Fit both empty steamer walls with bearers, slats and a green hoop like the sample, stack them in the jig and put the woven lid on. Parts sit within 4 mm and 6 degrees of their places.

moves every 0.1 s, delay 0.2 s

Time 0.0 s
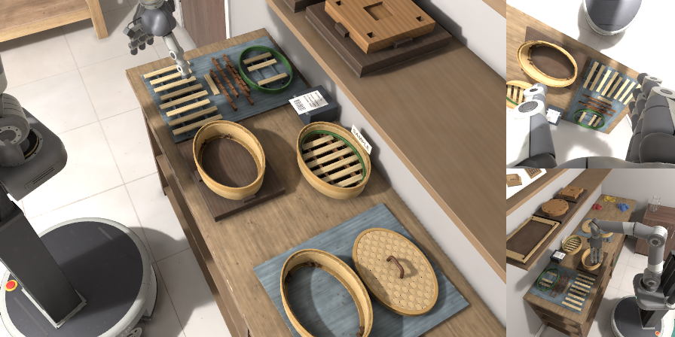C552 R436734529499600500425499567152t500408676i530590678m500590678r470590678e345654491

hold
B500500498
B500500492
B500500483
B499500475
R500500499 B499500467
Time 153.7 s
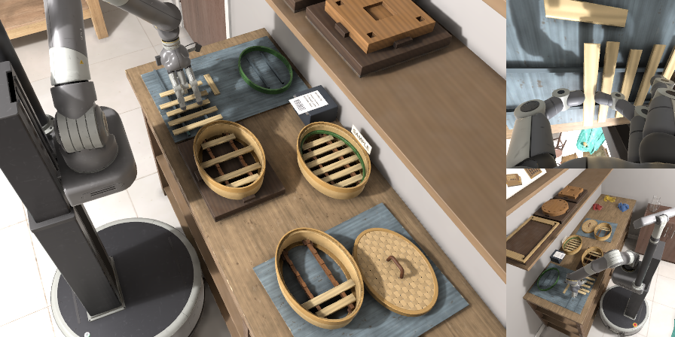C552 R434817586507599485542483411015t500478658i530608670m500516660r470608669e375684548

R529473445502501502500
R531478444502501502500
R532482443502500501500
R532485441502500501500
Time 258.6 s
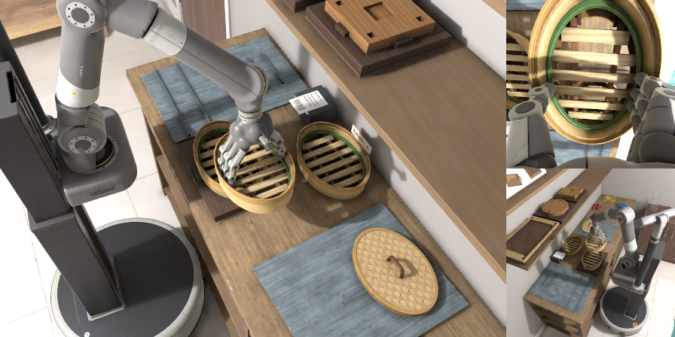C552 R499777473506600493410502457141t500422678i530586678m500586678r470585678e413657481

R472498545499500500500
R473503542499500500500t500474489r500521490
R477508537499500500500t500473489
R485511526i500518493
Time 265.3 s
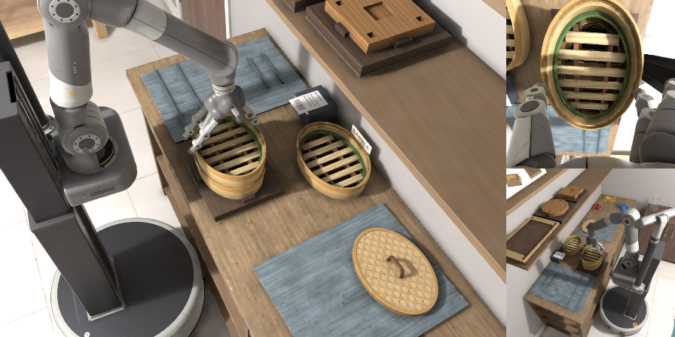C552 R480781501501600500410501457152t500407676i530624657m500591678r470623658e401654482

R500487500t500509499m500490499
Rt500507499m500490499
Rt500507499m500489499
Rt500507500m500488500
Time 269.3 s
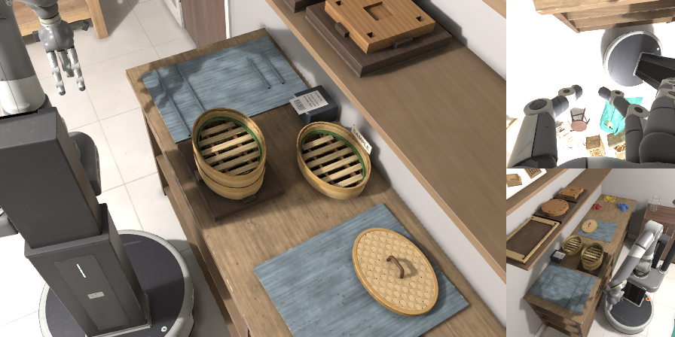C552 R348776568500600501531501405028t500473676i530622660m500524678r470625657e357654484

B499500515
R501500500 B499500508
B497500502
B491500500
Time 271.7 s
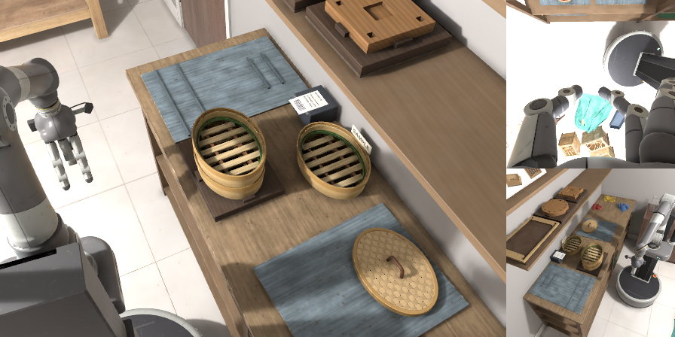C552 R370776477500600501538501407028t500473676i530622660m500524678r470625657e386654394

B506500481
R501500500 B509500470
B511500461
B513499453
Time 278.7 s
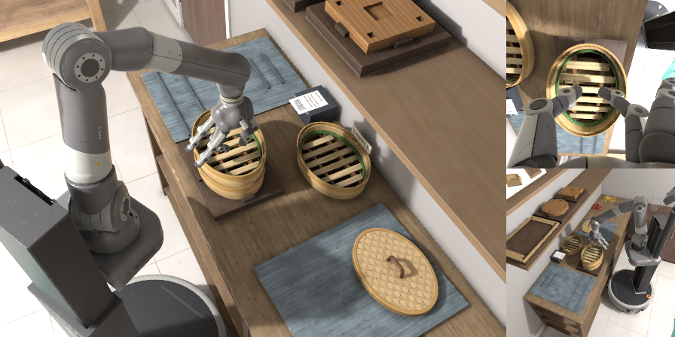C552 R486776486500600500410500456028t500473676i530622660m500524678r470625657e418655436

R537498475
R547502467
R552505464500499500500
R554507463
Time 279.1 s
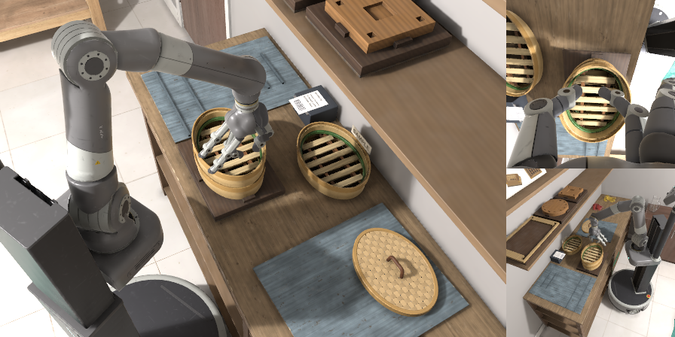C552 R498775478500600500410500456028t500473676i530622660m500524678r470625657e421656439

R554508462
R554509462500499499500
R554510463
R554511463
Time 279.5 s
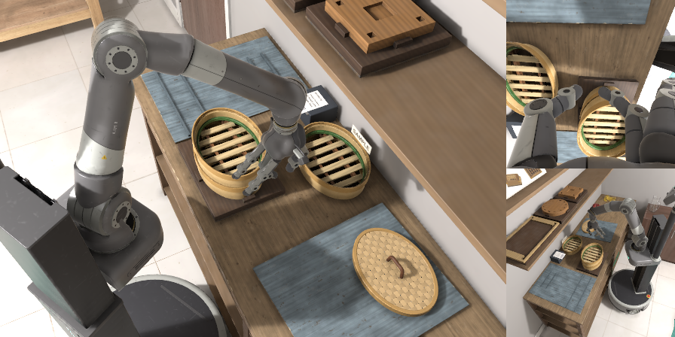C552 R522779461499600500411499455028t500473676i530622660m500524678r470625657e434662449

R553511463500500499500
R553511463500499499500
R553512464
R554512464
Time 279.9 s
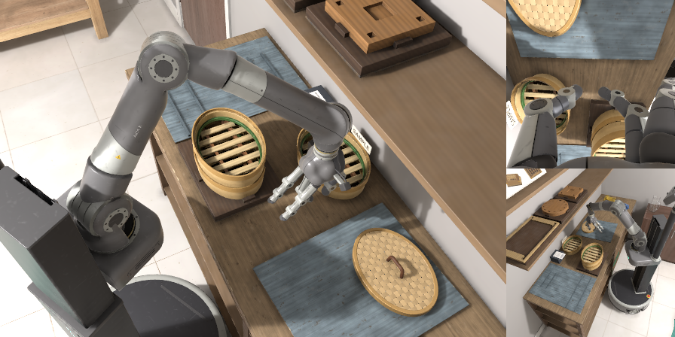C552 R546783445499600500411499454028t500473676i530622660m500524678r470625657e454672453

R554513464500499499500e546533480
R553514463
R552515464
R550515467
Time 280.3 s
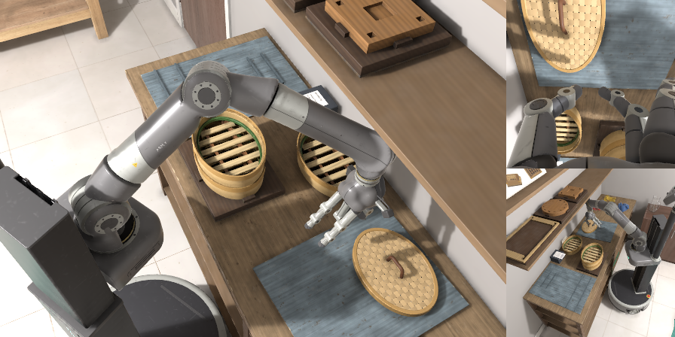C552 R570789429498600500412498453028t500473676i530622660m500524678r470625657e476687447

R544515471500499498500
R538514475
R528513483
R518512489
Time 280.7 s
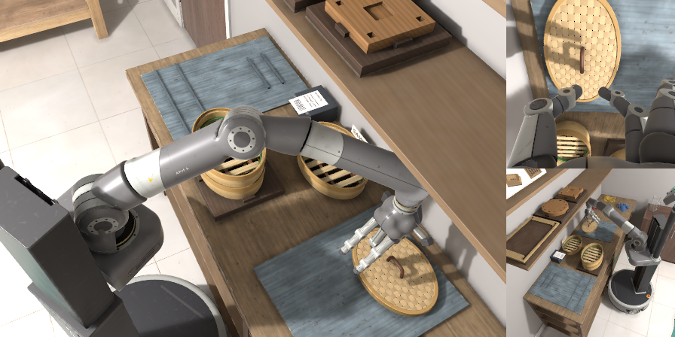C552 R589795416498600500412498452028t500473676i530622660m500524678r470625657e494708435

R509507496
R503502500
hold
hold
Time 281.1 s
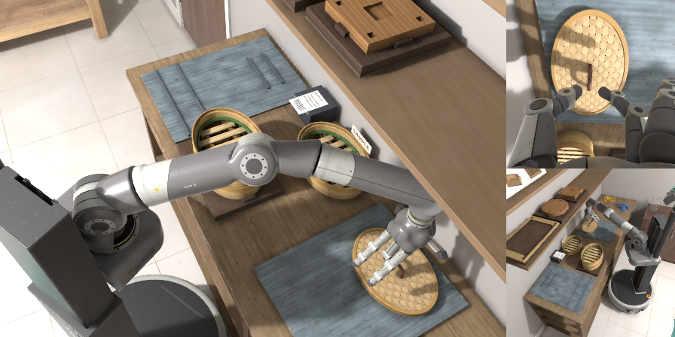C552 R597801410499600500413499451028t500473676i530622660m500524678r470625657e501720426

hold
hold
hold
R500513500500501499500
R500526500500502499500
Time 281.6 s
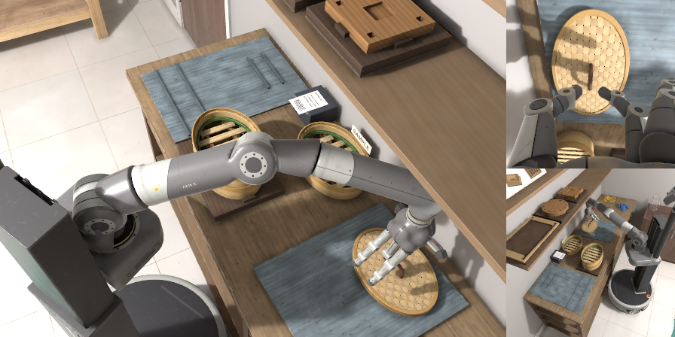C552 R597801411500600500413500452028t500473676i530622660m500524678r470625657e501720427

R500529500
R500523500
R499512500
R499504500
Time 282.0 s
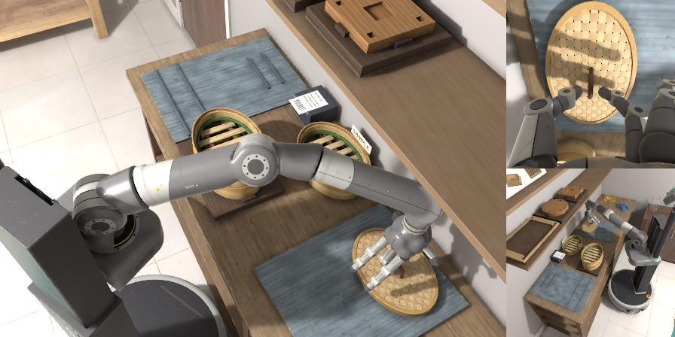C552 R597809411500600500412500453028t500473676i530622660m500524678r470625657e502722428

hold
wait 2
Rt500506500i500503497m500495500
hold
Rt500505500m500495500
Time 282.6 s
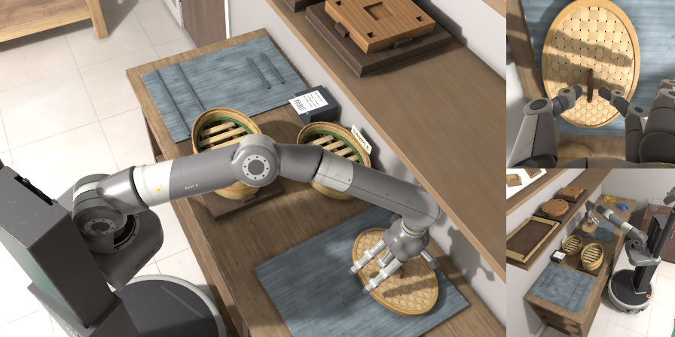C552 R597813411500600500412500453028t500473676i530622660m500524678r470625657e502723428

Rt500505500m500495500
Rt500505500m500495500
Rt500505500m500495500
Rt500505500m500495500
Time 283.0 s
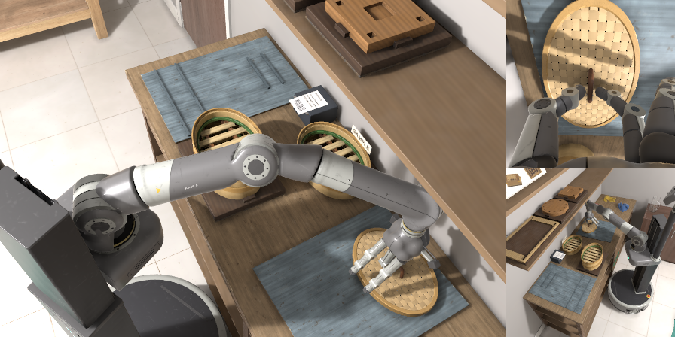C552 R597813411500600500412500453015t500480676i530621660m500518678r470625657e502723428

Rt500502500m500495500
Rt500500499m500495500
Rt500503498i500503497m500496498r500499501
Rt500507497i500500499m500492496r500494505
Rt500509497i500496504m500491495r500493506
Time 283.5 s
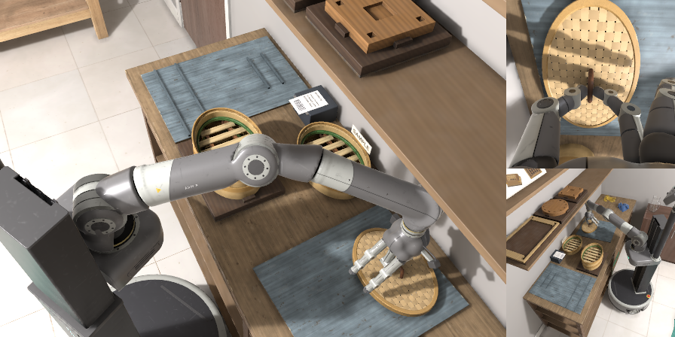C552 R597813410500600500412500453007t500483676i530621660m500513679r470625657e502723428

Rt500508498i500494505r500492506
Rt500507498i500494505r500492506
Ri500494504m500490496r500492506
Ri500495503r500492505
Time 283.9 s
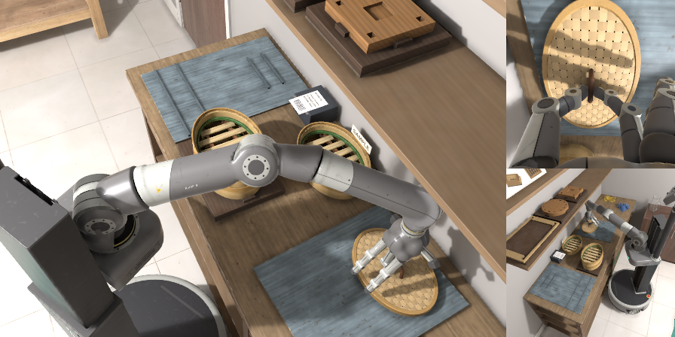C552 R597813411500600500412500453005t500485676i530615665m500513678r470617663e502723428

Ri500495503r500492505
Ri500493504r500492505
Ri500493504r500492505
Rt500506498i500494503r500492504
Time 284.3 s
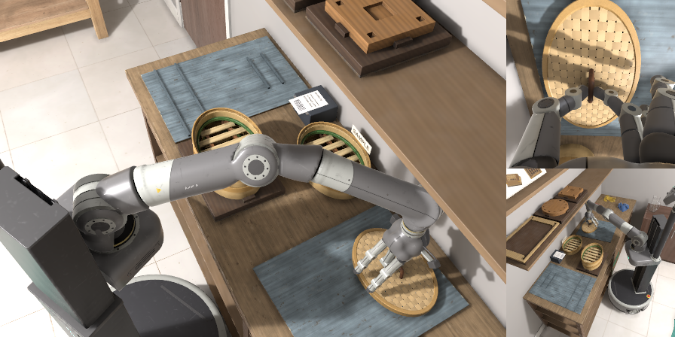C552 R597813411500600500412500453005t500485676i530608670m500513678r470607670e502723428

Ri500495503r500494503
R500498500i500495502r500495502
hold
hold
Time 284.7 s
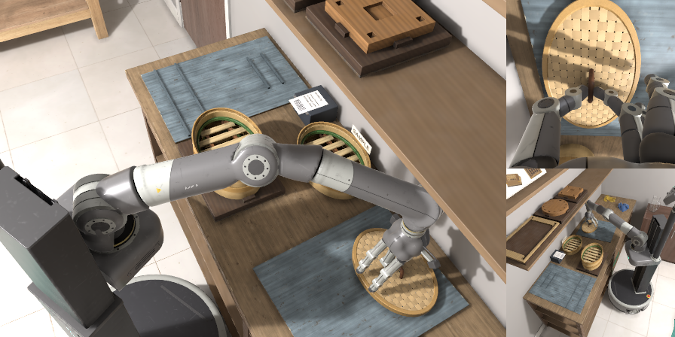C552 R597813411500600500412500453005t500485676i530600674m500513678r470598675e502723428

Ri500497501r500498501
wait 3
R500497501
R499495501
R499492500
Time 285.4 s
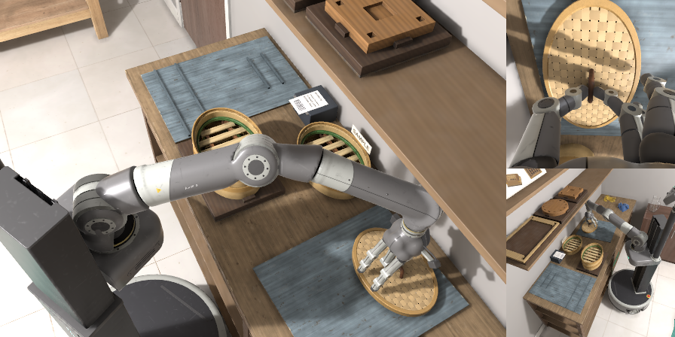C552 R597812411500600500412500453005t500485676i530595676m500513678r470594676e502723428

R498486500
R495479502
R484474508
R473473513
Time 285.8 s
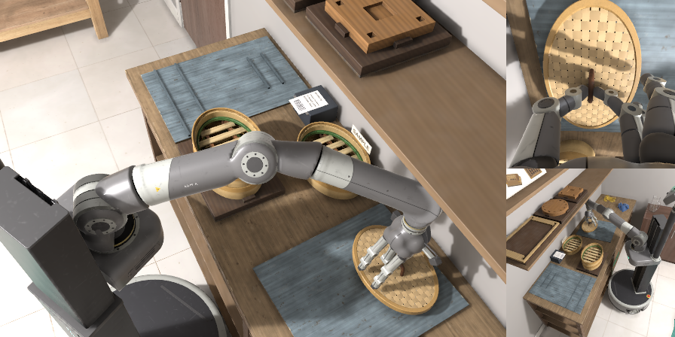C552 R597808411501600500412501453005t500485676i530595676m500513678r470594676e501721428

R466473517
R462476519500501501500
R460479521
R460480522
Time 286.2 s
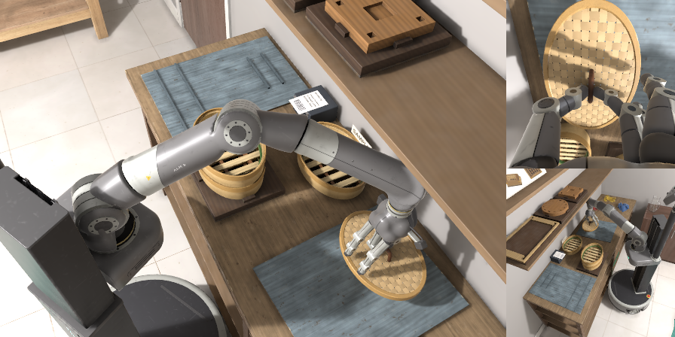C552 R585797416501600500412501453005t500485676i530595676m500513678r470594676e492704436

R460481523
R460482524
R460483525
R460483525
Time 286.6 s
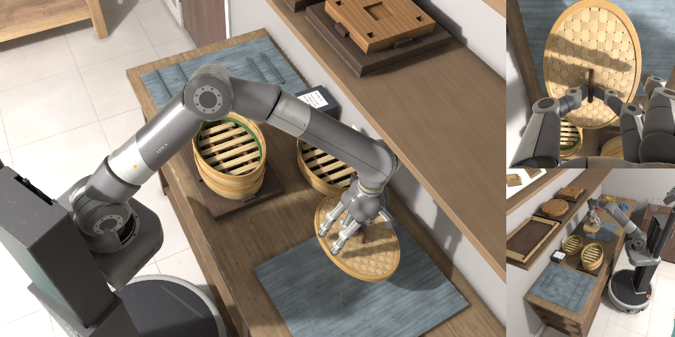C552 R569789425501600501411502454005t500485676i530595676m500513678r470594676e477687445

R461484525
R461484526499501501500e464477502
R461485527
R462485527
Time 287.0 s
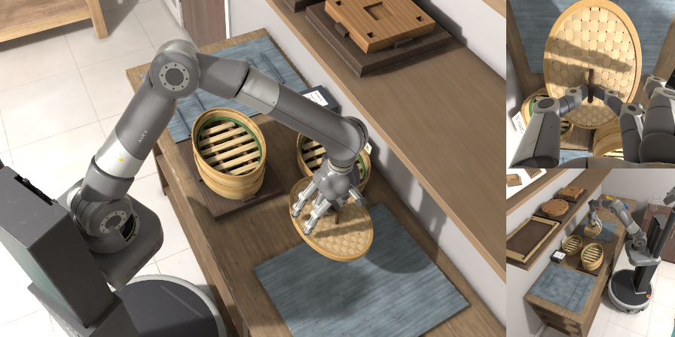C552 R550781437501600501411501454005t500485676i530595676m500513678r470594676e461675449

R462486528
R462487529500501502500
R463487529
R464487530
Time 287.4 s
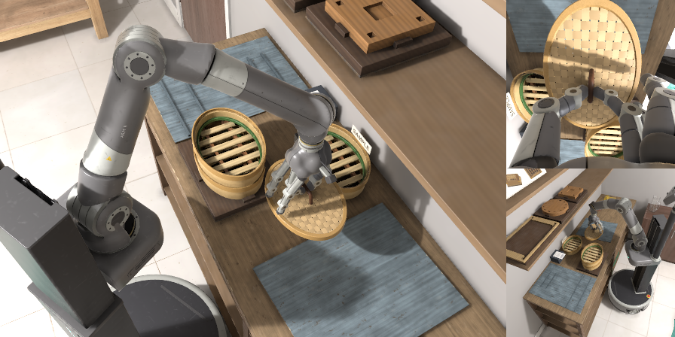C552 R533775449501600500411501455005t500485676i530595676m500513678r470594676e444665448

R464488531
R464488531
R464489532500501501500
R465490533
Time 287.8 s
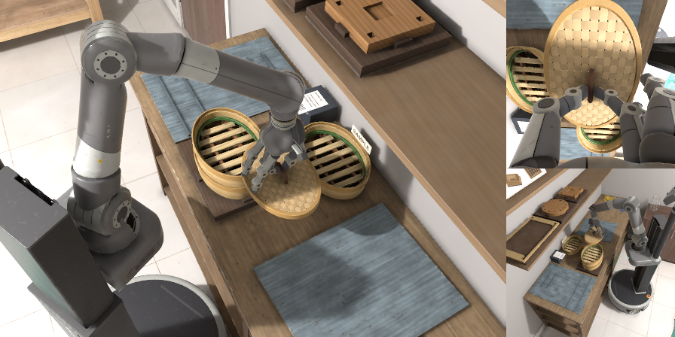C552 R516770462500600500410500456005t500485676i530595676m500513678r470594676e430659443

R466491533
R466491534
R467492535
R469494534500501500500
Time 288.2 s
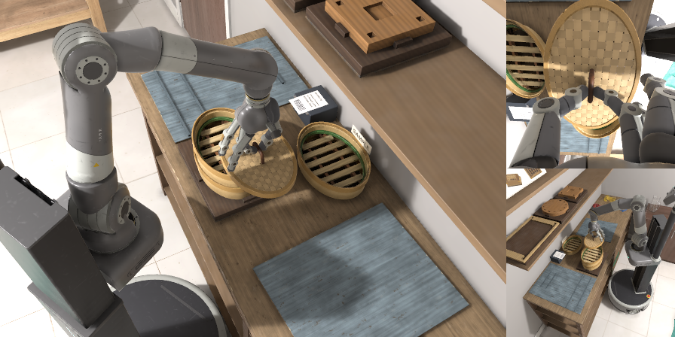C552 R501766476500600500410500457005t500485676i530595676m500513678r470594676e421656436

R477497527
R485499518e494500506
R489500514e491501512
R488500514e490502512
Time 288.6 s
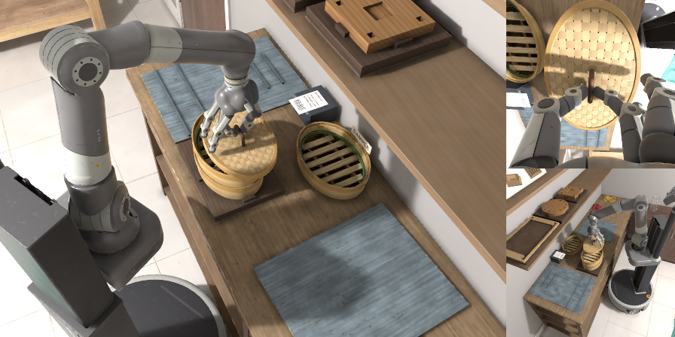C552 R489764488501600500409500458005t500485676i530595676m500513678r470594676e418655433

R487501516e489503514
R487504518e488504518
R489508516e489504519
R492510511e492504516
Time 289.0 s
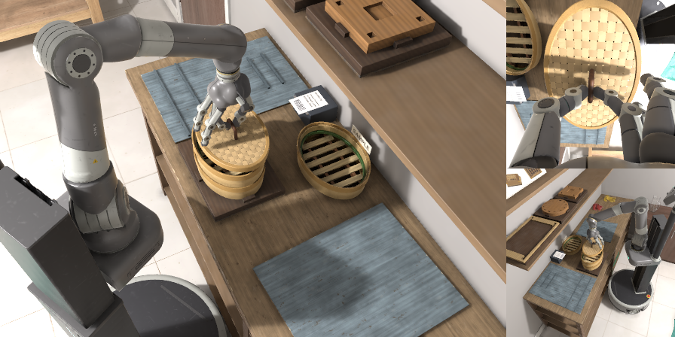C552 R483764496500600500409500458005t500485676i530595676m500513678r470594676e413656438

R496508505e495503511
R500504500e499502504
hold
hold
